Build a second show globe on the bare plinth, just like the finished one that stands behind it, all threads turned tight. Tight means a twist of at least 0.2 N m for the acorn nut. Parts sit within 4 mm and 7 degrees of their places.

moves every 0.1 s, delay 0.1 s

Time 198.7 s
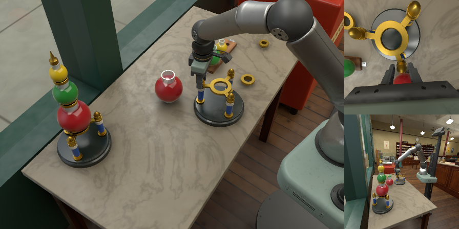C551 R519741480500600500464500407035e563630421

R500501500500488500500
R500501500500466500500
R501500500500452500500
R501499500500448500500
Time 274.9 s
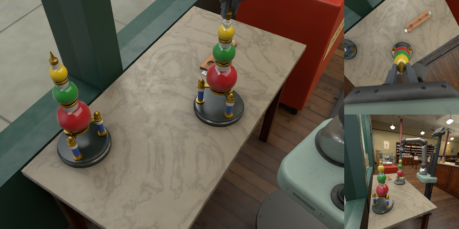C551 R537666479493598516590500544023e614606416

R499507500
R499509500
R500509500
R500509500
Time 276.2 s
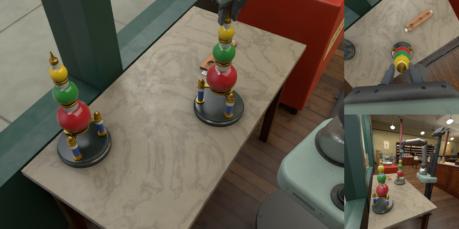C551 R537672479493598516590500544036e614606416

R500487500
R500477500
R500468500
R504467497500500500540
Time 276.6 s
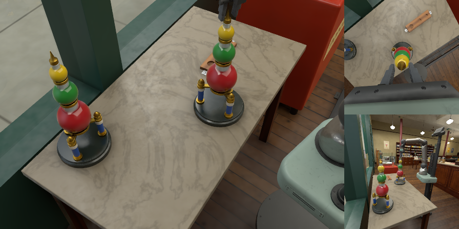C551 R537666479492598516590500544036e614606416

R511471492500500500540
R520477485500500500526
R529484477
R533491474
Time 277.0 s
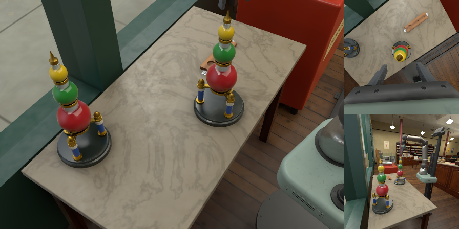C551 R541653475492598516590500544079e619606413

R530495476
R522498482
R515499488
R509500493
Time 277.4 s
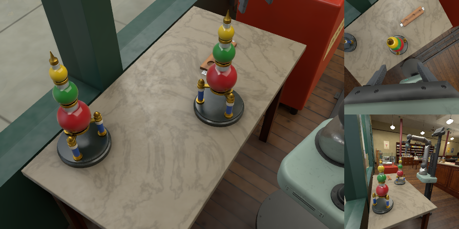C551 R554651465492598516590500544080e632606404

hold
hold
hold
hold
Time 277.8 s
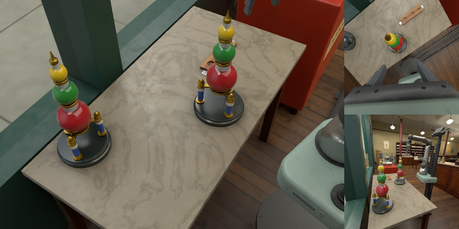C551 R556651463492598516590500544080e634606402

hold
hold
hold
hold
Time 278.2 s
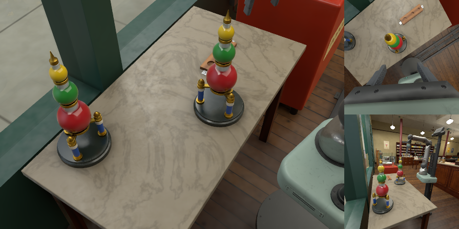C551 R556651463493598516590500544080e634606403

hold
hold
hold
hold
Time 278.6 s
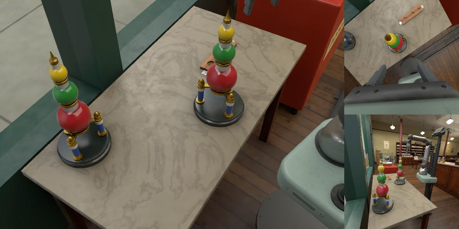C551 R556651463493598516590500544080e634606403

done
